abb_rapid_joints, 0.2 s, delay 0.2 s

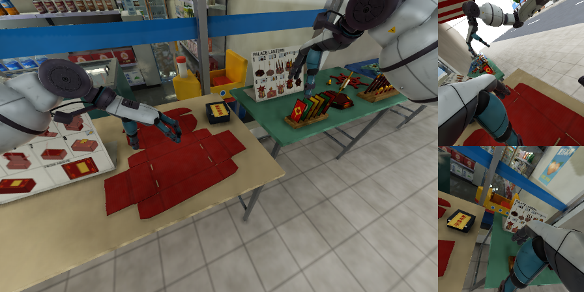R joints 101 56 -48 112 -119 93 -136, 746 -290 1108, 0 0 -100, 100 0 0, 119, tips 21 -14 152, 30 130 154, 6 130 155. L joints 91 70 -56 122 107 -65 -33, 575 215 983, 1 -8 -100, -19 98 -8, 119, tips 21 14 152, 30 -130 154, 6 -130 154. Torso joints 396. Base. Head 0 48. Camera 228 0 1345, 67 0 -74, 0 -100 0
T_ROB_R: MoveAbsJ [101.0,56.4,-48.0,112.0,-118.6,92.5,-136.2], vmax, fine, tool0;
T_ROB_R: g_MoveTo 119.0;
T_ROB_R: Set_thumb [21.3,-13.6,151.9];
T_ROB_R: Set_index [30.0,129.6,153.6];
T_ROB_R: Set_middle [5.7,130.3,154.5];
T_ROB_L: MoveAbsJ [91.0,70.2,-56.3,122.0,106.9,-64.5,-33.3], vmax, fine, tool0;
T_ROB_L: g_MoveTo 119.0;
T_ROB_L: Set_thumb [21.4,13.5,151.9];
T_ROB_L: Set_index [29.9,-129.6,153.6];
T_ROB_L: Set_middle [5.8,-130.1,154.5];
Set_torso [396.4];
Set_base [0.0,0.0,0.0];
Set_head [0.0,47.9];

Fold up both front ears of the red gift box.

T_ROB_R: MoveAbsJ [101.1,56.4,-47.9,112.1,-118.6,92.6,-136.1], vmax, fine, tool0;
T_ROB_L: MoveAbsJ [89.4,67.7,-56.4,122.7,110.1,-67.2,-41.9], vmax, fine, tool0;
